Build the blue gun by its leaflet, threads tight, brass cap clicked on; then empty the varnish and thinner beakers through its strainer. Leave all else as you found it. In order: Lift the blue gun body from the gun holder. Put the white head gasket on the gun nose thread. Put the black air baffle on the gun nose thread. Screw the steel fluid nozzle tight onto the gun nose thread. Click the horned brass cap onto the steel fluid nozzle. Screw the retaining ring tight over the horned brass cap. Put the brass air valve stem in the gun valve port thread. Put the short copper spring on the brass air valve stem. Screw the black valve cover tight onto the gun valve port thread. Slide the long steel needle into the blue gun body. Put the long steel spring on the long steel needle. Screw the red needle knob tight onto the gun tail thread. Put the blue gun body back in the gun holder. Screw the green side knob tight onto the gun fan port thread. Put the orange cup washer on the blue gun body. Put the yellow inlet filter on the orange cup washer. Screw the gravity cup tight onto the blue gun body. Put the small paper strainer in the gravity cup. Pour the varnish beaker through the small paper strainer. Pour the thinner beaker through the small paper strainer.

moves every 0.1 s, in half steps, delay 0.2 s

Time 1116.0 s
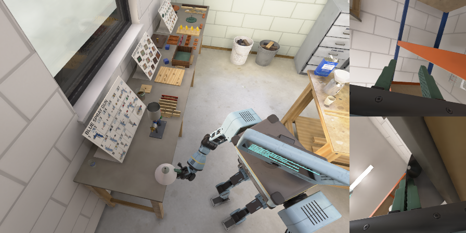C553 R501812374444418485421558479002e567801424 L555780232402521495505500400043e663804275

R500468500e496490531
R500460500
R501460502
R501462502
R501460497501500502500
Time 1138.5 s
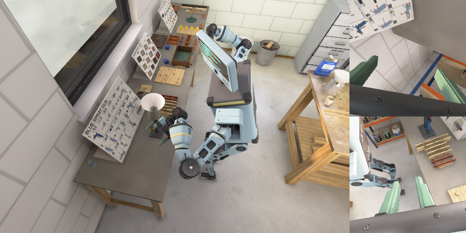C553 R561729578476567430405500533030e644722603 L470747402427559467565547441110e520729345

L511500494471516483500e500462500
L512500496471516483500e498464501
L513502495470516482500e498466501
L513502495472516481500e499468503
L512500496476514483500e499470503
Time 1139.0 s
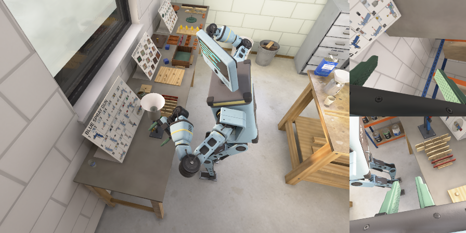C553 R561729578476567430405500533030e644722603 L474748400430560460558515420110e520720345

L507502496484510490500e501484502
L502500499e501492502
Le501494502
Re498504501
hold
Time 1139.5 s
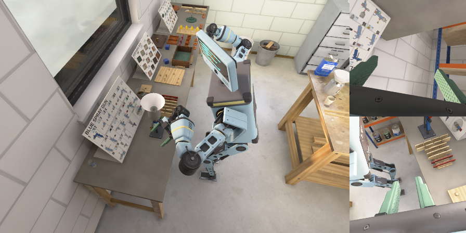C553 R561728578475567430405500533030e645722603 L475748399432560458553500415110e520715346

hold
hold
hold
B499499500
B497495500
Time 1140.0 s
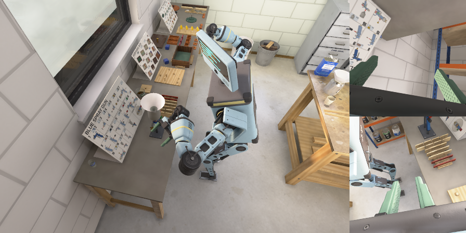C553 R561728578476567430405500533030e644723603 L475748400432560458553500415110e520716346

B493488501
B489481501
B486476501
B484472501
B482469502
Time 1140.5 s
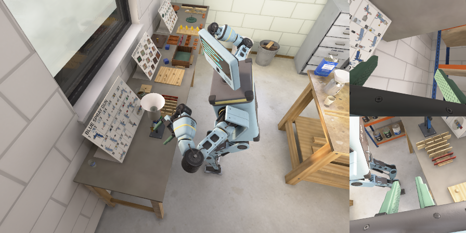C553 R568728585476567430405500532030e650723610 L483748407432560458553500415110e526716352

B480467502
B479465502
B480465502
B481467502
B482469501
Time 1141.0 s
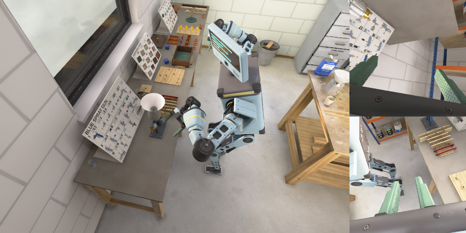C553 R580728599476567429405500532030e663723625 L497748420432560457554500416110e541716367

B484473501
B486477501
B489482501
B493488501
B497495501
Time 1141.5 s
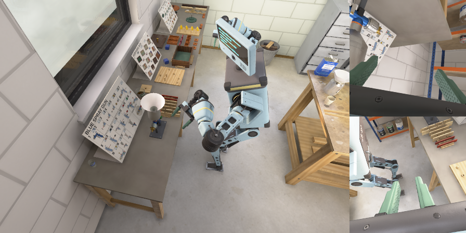C553 R591729611476567429405500531030e674723637 L508748432432560457554500416110e553716378

B502497500
B508493500
B515487500
B522480501
B529475501
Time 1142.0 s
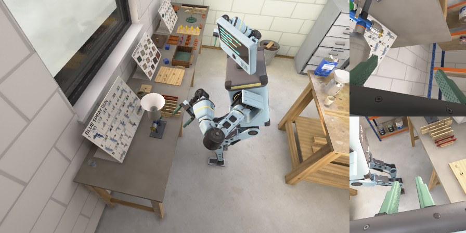C553 R589728614476567430405499531030e672723642 L507748435433560457554500416110e552716383

B533470501
B536468501
B538466501
B539466501
B538466502
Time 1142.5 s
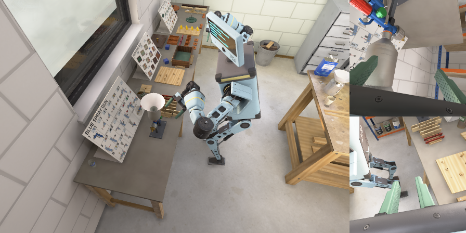C553 R574728634477567429405500531030e657723662 L492748455433560457554500416110e538716402

B536468502
B533471501
B528475500
B522480501
B515486501
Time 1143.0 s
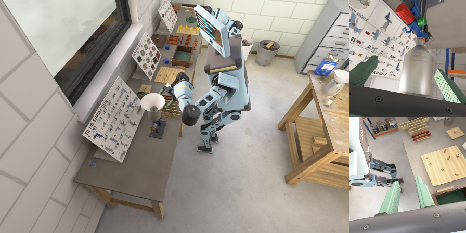C553 R558729655477567429405500530030e641723682 L477748475433560456555500416110e523716422

B509493500
hold
hold
hold
hold
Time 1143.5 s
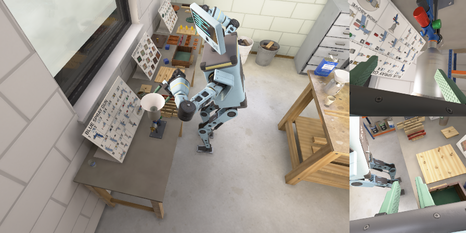C553 R555728659477567429405500530030e637723687 L474748479433560456555500416110e519716426

hold
hold
hold
hold
hold
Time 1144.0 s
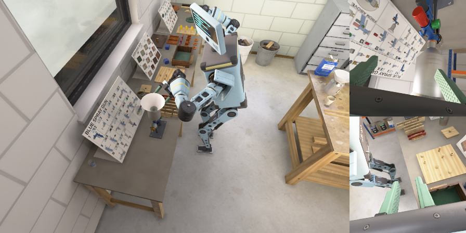C553 R555728659477567429405500530030e637723687 L474748479433560456555500416110e520716426

L489488526500498500500e475472526
L477474555500496500500e452444559
Re504494498 L468468577500494500500e441432582
L463468589500494500500e444430597
L461476595500494500500e453428608
L460478597503492501500e467422610
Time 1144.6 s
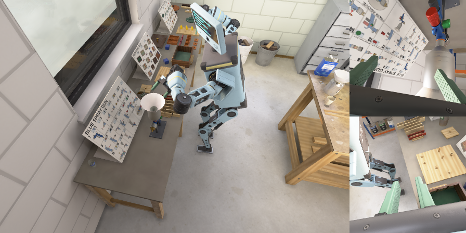C553 R555729659477567429405500530030e638722687 L468743492435560454558500418110e508703443

L459490595502492499500e478428613
L459502595500494500500e486438620
L461514595501494502500e487462617
L462528592500494500500e479500608
L463544585500494500500e475528599
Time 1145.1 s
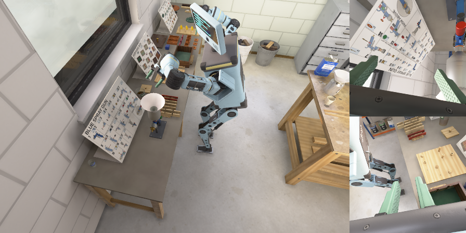C553 R555728659477567429405500530030e638722687 L457741518438560449563500423110e502685475

L465558579502496499500e476544592
Re498506501 L468570573502496499500e479554585
L472578567500494500500e484560583
L473584561501494502500
L471584558501494502500
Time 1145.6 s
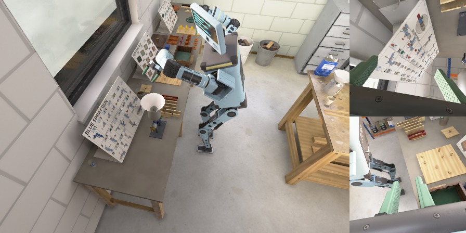C553 R555729659477567429405500530030e637722687 L448755540442561446568500427110e496697501

L471590553500496500500
L471590549500496500500
L471588540500494500500
L472584528500496500500
L475570508500498500500
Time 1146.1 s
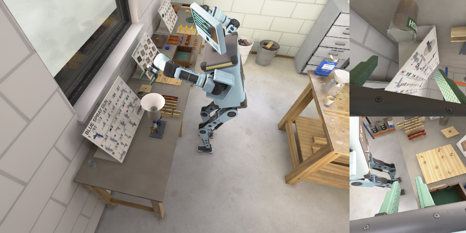C553 R555729659477567429405500530030e637722687 L441778555445560442573500431110e497718521

L480554492
L485538485500500500500
L489526488
L494514492
L498506496
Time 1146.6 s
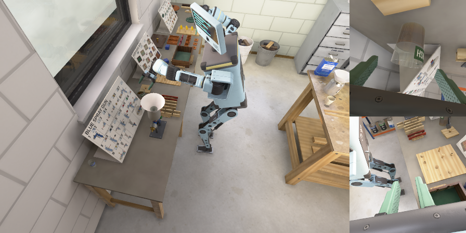C553 R555728659477567429405500530030e638722687 L435793556447560441574500433110e499730526

hold
hold
L498518496
L495538491
L491544487e499538494
